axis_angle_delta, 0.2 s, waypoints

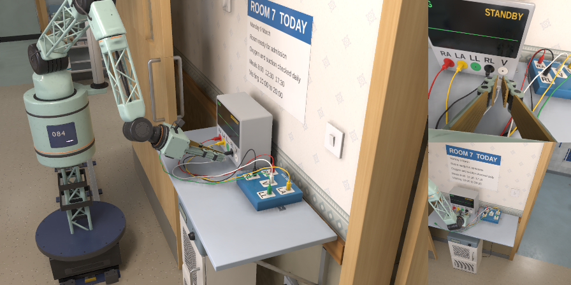R 731 563 63, -4 87 -50, 100 4 -1, 12. Camera 2124 82 883, -84 28 -46, 33 94 -2

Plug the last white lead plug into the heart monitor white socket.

position: 0.5 2.1 0.0; rotation: 0.13 -0.28 -0.95 2.5; gripper: 0.0
